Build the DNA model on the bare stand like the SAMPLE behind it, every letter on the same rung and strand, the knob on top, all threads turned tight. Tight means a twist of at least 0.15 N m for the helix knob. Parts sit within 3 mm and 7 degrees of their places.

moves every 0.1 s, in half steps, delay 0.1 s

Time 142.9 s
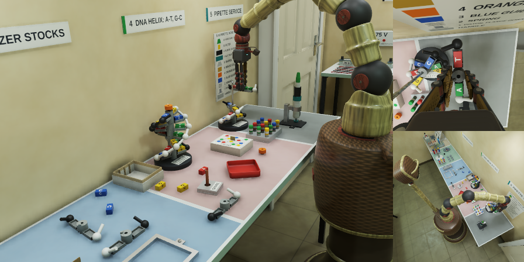C521 R549601684500600501561499579028e604492604

R443398433498506501500
R442416431498504501500
R452444444500504500500
R467464462
R485484481
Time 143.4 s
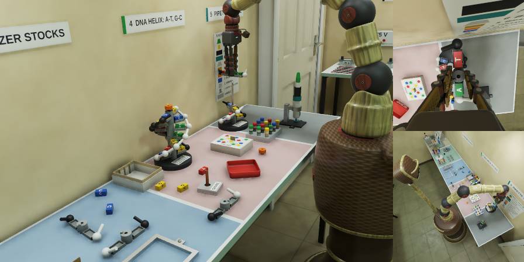C521 R536581669500600501565499576028e603483593

R496492493
hold
hold
hold
hold
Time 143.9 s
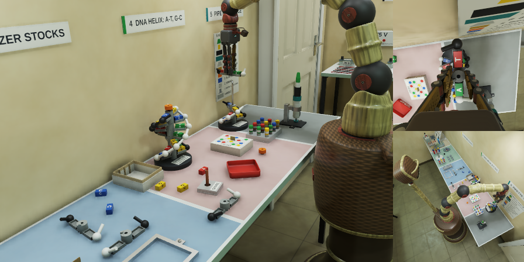C521 R535580668499600501565500576028e603483592

R501500489
R502506480
R505508468
R505508462
R505506465
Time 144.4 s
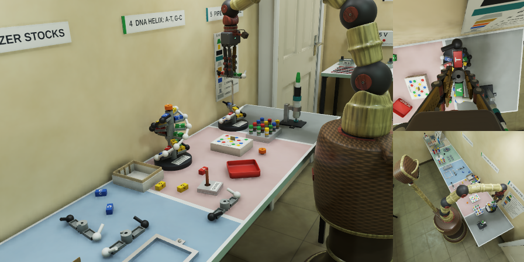C521 R535582664500600501565500576028e604482590

R504508473
R504508486
R502510493
R502510499
R500510497
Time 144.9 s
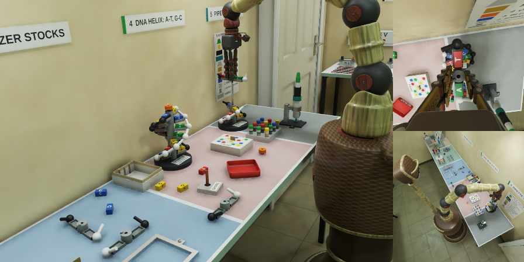C521 R535586660500600501565500576028e604481587

hold
R502500496
hold
hold
hold
R502508499
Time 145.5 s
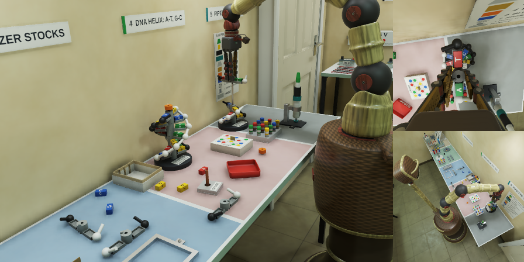C521 R535587660500600501565500576028e604481587

R502526499
R502556499
R502580499501500502500
R503594497
R503590497
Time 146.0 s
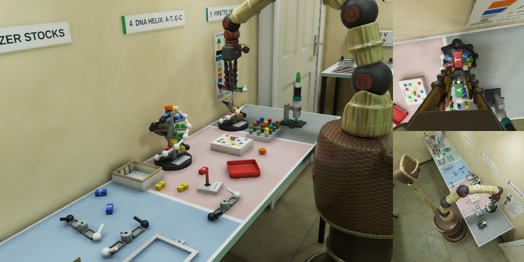C521 R535600660499600501565500576028e602484590

R503570497
R500546497
R500522497
R500512497
R502506499
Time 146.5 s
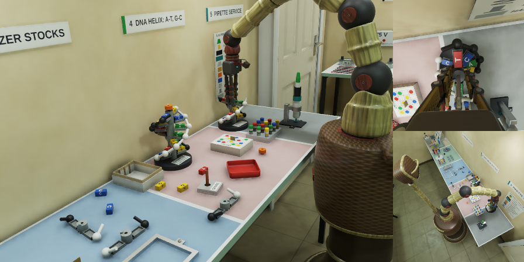C521 R535614660499600501565500576028e598490594

R502506499
hold
hold
R502496499
hold
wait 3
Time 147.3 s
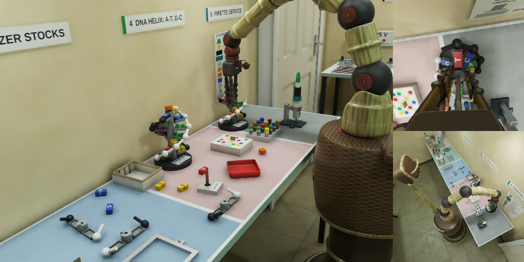C521 R535615660499600501565500576028e598490594

R502496499500500500500
hold
hold
R500496497500500500516
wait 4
R503496497
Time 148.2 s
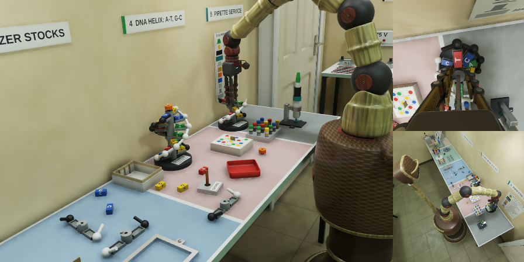C521 R535615660499600500565500576034e598490594

hold
hold
R503494497
R505484493
R513470487
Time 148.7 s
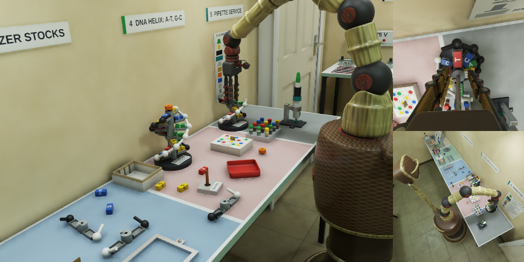C521 R536615660499600500565500576044e598490594

R531448472501500502500
R540432457
R514418442500502500500
R478424428497504500500
R445452411497506500500
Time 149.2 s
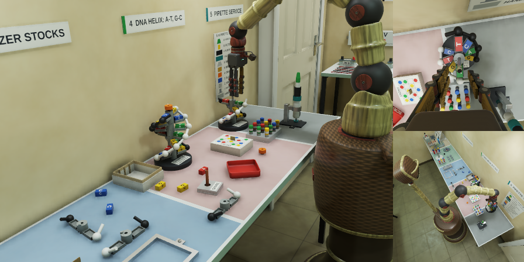C521 R540600651498600501565500576044e606480583

R432482398497508500500
R426504390497508500500
R421510394497508503500
R416524400495510504500
R412536411495510504500
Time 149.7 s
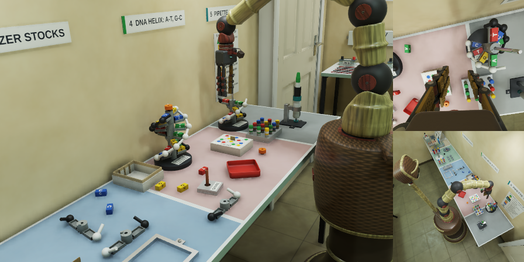C521 R522598626498600500570502571044e600480574

R407550421497510503500
R403556432497510503500
R402564440495510504500
R403570447495510504500
R405576453497508505500
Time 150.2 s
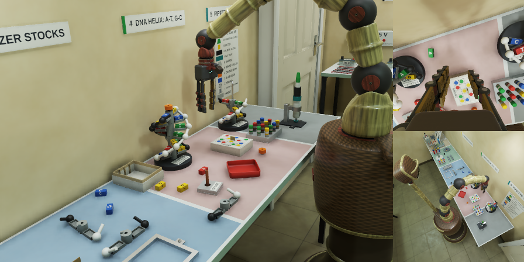C521 R499612609497600497576504565044e582491573

R408580459498508504500
R418580463498506504500
R432576470498506504500
R458558480
R480538491
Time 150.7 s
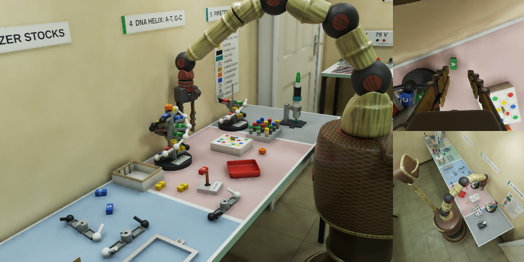C521 R480630600496600496579506560044e567504573

R495516497
R500504500
hold
hold
hold
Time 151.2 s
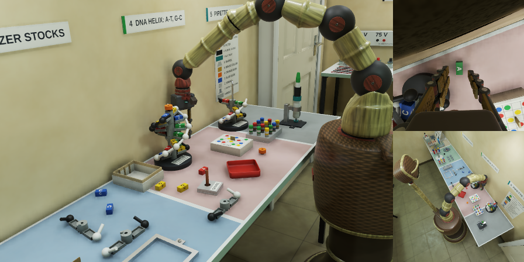C521 R477636599494600496580507560044e564508573

hold
hold
R503498503
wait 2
R503496500
hold
R503496500500500500488
hold
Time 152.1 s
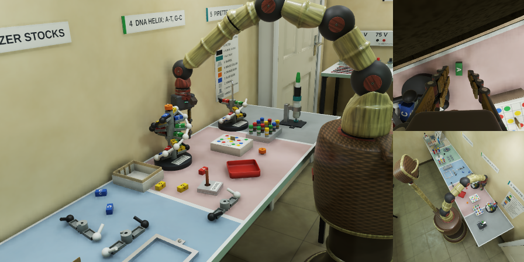C521 R477636599494600496580507560044e564508573

hold
hold
hold
hold
hold
R503504500500502500500
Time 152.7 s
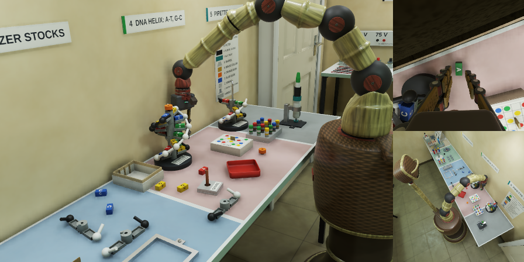C521 R477636599494600496580507560032e564508573

R503516500500504500500
R503526500
R500528500
R500522500
R502516499
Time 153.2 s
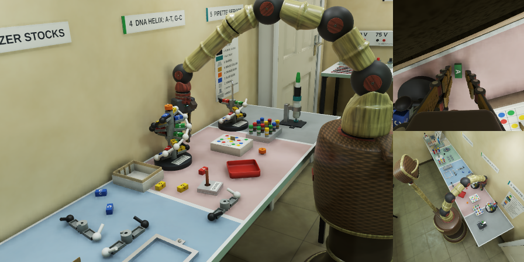C521 R477641599495600496581507558032e562511574

R503508500
hold
hold
hold
R502496499500500500480
hold
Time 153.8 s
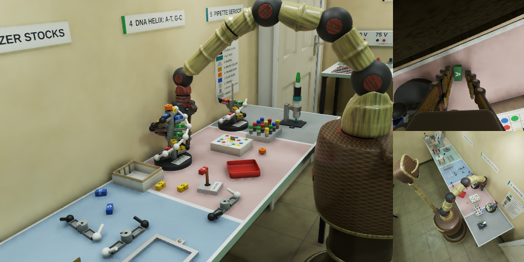C521 R477643599494600496581507558032e562512574

hold
hold
hold
hold
hold
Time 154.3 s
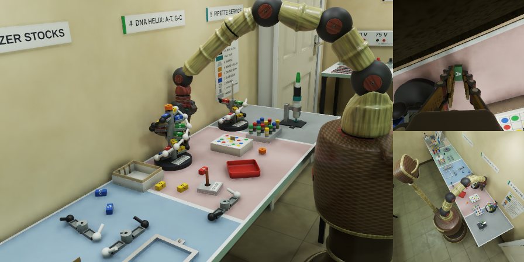C521 R477643599495600496581507558018e562512574

hold
R503494500500500500494
R503480500
R506460501500502500500
R513430497500508500500
R529412492500514500500
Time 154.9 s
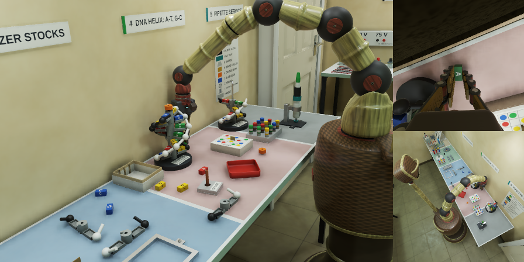C521 R477640599494600496581507558017e563510573

R563410479500518500500
R597426470500522500500
R617442464499526498500
R619448460499530498500
R616458449499532498500
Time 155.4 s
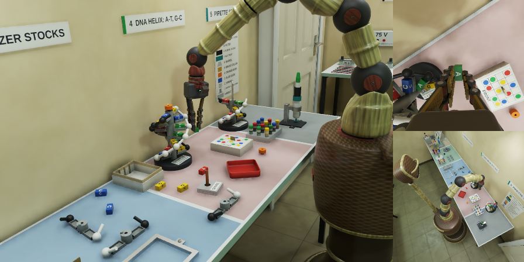C521 R497620593492600498591508542017e585487566

R608464436499534498500
R593472414497534497500
R575480395497536497500
R552490380499538496500
R533498373499538498500
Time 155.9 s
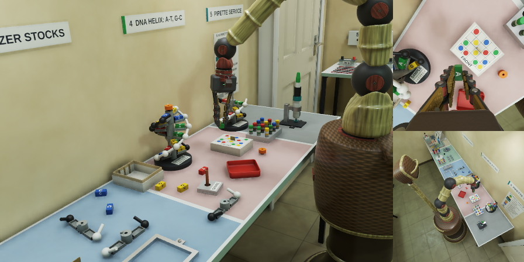C521 R518614576492600499598508517017e602477556

R514504368499538498500
R505508367497538500500
R495510367497538500500
R492512367497538500500
R491512365497536500500
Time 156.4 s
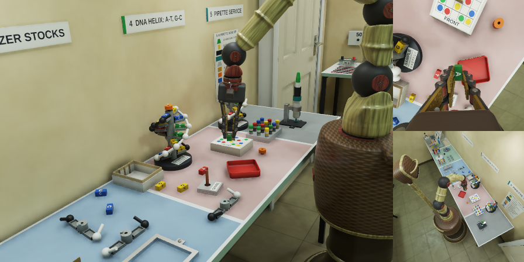C521 R522615544493600503598507484017e605476544

R492512367497536503500
R492514367497534503500
R492516367497532503500
R492524367497528500500
R492534373497526500500
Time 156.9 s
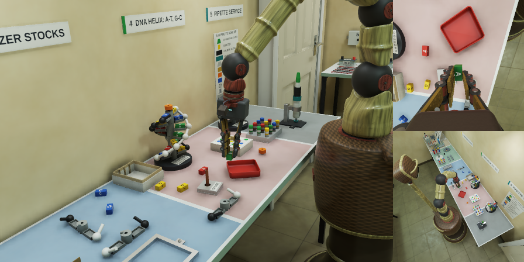C521 R520619511493600504589508456017e599479531

R492550388497522500500
R495558411497518500500
R498554447496512501500
R498538476497508503500
R501520494
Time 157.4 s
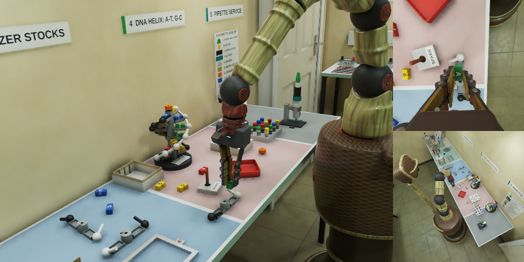C521 R518631486495600505580507441017e590488517

hold
hold
R503500500
R501510502
R500522503499500498500
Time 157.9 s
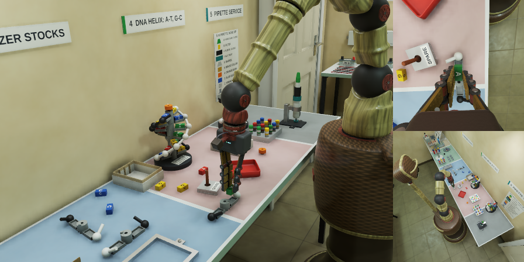C521 R518634485494600504579507439017e589490516

R500530503
R500530503
R501520502
R504512502
R504514502
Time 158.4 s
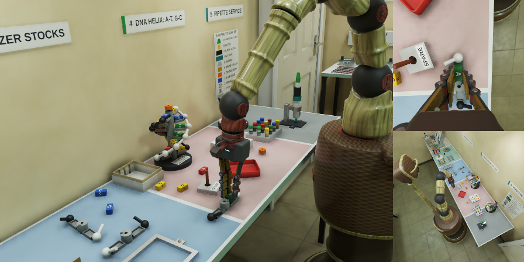C521 R517640486494600504579507439017e585493515

R504516502
R504516502
hold
hold
R504506502
R504498502
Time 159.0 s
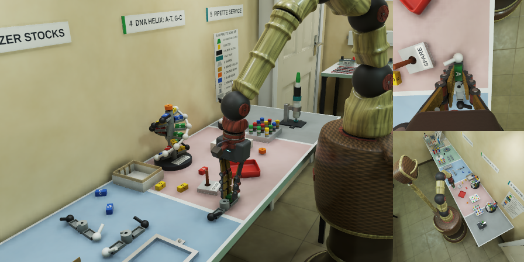C521 R517640486493600503579507439017e585494515

R505498503499500496500
R505502503496500495500
R505506503
R505510503500500497500
R505516503
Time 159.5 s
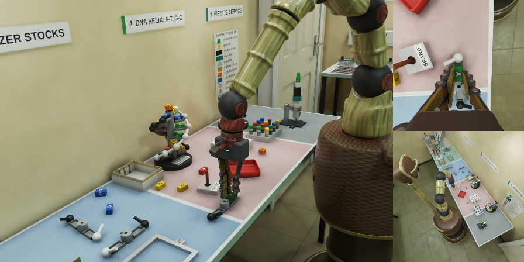C521 R517640486496600501579504439017e585493516

R505518503
hold
hold
R507510502
R507502502
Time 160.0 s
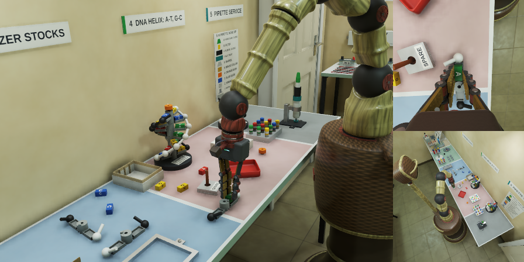C521 R517640486495600501579505439017e584494516

R507500502
R507502502
R507506502
R507510502
R507514502
